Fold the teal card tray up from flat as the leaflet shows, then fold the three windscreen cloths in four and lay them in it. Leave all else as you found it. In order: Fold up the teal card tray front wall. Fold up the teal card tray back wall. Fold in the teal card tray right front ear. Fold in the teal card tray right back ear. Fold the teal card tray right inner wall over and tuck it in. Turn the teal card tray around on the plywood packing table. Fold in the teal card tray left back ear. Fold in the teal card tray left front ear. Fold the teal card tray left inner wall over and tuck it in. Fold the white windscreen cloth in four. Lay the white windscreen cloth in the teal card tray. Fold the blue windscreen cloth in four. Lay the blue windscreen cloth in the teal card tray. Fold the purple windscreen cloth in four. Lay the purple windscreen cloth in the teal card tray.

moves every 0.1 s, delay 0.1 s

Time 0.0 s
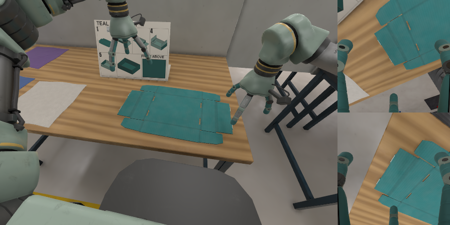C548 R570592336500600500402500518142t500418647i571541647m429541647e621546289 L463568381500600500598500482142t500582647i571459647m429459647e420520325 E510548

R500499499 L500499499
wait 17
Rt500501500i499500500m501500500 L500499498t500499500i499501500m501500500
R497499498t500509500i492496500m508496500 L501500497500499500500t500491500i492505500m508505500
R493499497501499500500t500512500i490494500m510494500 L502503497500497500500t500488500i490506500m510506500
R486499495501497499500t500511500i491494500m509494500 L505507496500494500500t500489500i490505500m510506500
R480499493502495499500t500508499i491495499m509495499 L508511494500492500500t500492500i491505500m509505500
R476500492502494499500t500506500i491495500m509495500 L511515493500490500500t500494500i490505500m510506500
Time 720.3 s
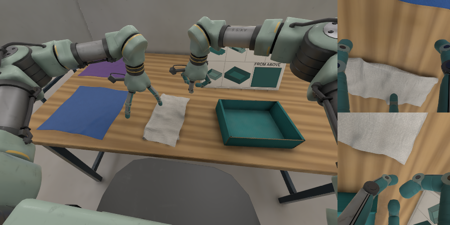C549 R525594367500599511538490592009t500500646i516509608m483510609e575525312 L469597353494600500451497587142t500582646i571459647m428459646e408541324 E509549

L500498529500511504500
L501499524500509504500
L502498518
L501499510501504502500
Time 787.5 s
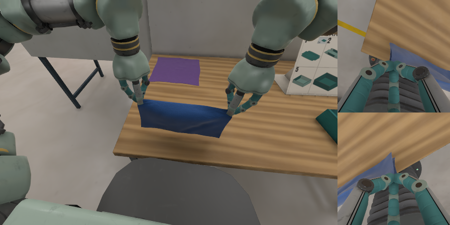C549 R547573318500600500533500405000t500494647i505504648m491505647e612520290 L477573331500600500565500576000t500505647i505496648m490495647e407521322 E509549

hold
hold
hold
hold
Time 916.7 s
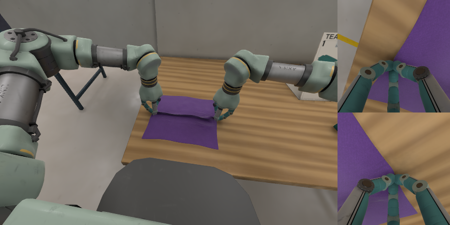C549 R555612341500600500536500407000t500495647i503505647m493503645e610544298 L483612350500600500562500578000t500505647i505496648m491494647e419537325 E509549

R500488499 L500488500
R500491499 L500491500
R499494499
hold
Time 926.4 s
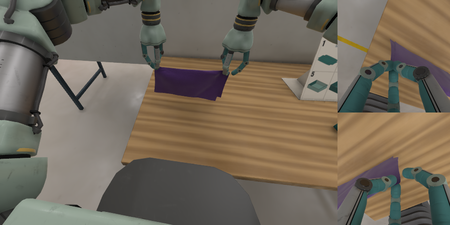C549 R558573366500600500537500407012t500497643i523513647m491510642e590520303 L487572376500600500562500578000t500505647i505496648m491494647e438516323 E509549

hold
hold
hold
hold
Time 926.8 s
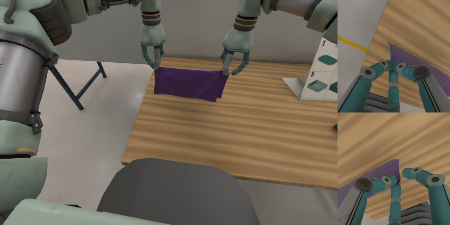C549 R558573366500600500537500407012t500497643i523513647m491510642e590520303 L487572376500600500562500578000t500505647i505496648m491494647e438516323 E509549

hold
hold
hold
hold
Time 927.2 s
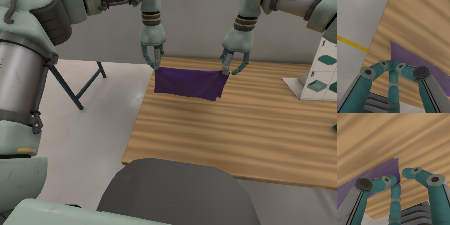C549 R558573366500600500537500407012t500497643i523513647m491510642e590520303 L487572376500600500562500578000t500505647i505496648m491494647e438516323 E509549

hold
hold
hold
hold
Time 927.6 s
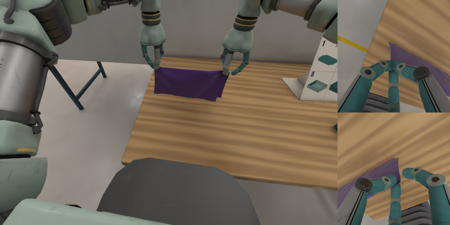C549 R558573366500600500537500407012t500497643i523513647m491510642e590520303 L487572376500600500562500578000t500505647i505496648m491494647e438516323 E509549

hold
hold
R499498494 L499499494
R499498489 L498498489
R497497480 L497498480
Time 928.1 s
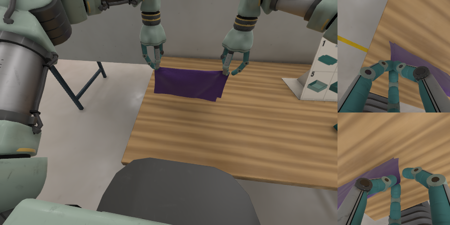C549 R558573365500600500536500407012t500497643i523513647m491510642e591520302 L487572375500600500562500578000t500505647i505496648m491494647e438516323 E509549

R496496471 L495497471
R495496464 L494497464
R495496461 L494497461
R495496460 L494497460
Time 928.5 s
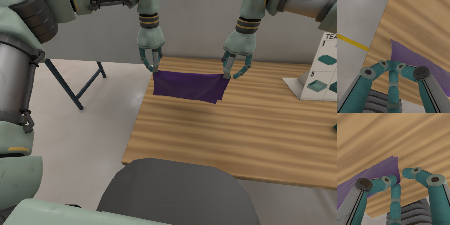C549 R557572356500600500537500407012t500497643i523513647m491510642e598519298 L485572366500600500562500578000t500505647i505496648m491494647e430514321 E509549

R494497461 L494498460
R494497461 L494498461
R494498462 L494498462
R495497463 L494498463
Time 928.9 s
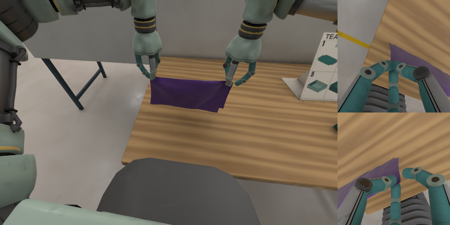C549 R555572345500600501537501407012t500497643i523513647m491510642e604518294 L484571355500600501562500578000t500505647i505496648m491494647e423513319 E509549

R495498463 L494499464
R495499463 L495499463
R494499462 L495499462
R494500461 L494499461
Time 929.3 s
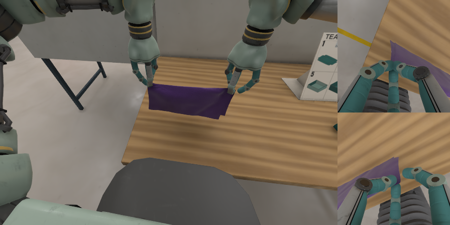C549 R554572334500600501537500407012t500497643i523513647m491510642e609518291 L482572344500600500562500578000t500505647i505496648m491494647e417513316 E509549

R494500461 L494500461
R495501462 L494500462e488498494
R495501465 L495501465e490497494
R496501470 L495501470e492499496
